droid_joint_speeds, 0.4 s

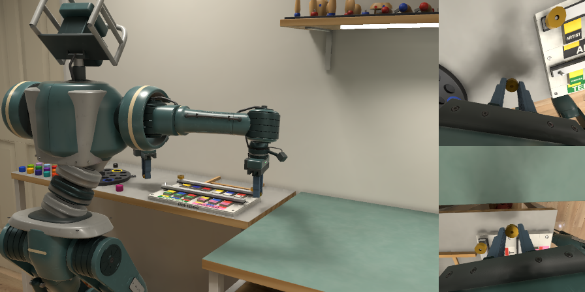R joints 87 86 -100 110 -94 78 -70, 367 -437 61, 0 0 -100, -100 -7 0, 26. L joints 81 20 -92 99 81 -87 38, 420 28 59, 0 0 -100, -65 -76 0, 24. Torso joints 360. Base. Camera -1063 -906 514, 90 38 -19, 39 -92 1

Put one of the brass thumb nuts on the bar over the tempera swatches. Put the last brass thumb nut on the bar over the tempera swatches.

[-0.03, 0.00, 0.14, 0.19, 0.01, 0.13, -1.68, 1.00, -0.03, -0.24, 0.16, -0.08, 0.00, -0.17, 1.86, 1.00, 0.001, 0.000, 0.000, 0.000]
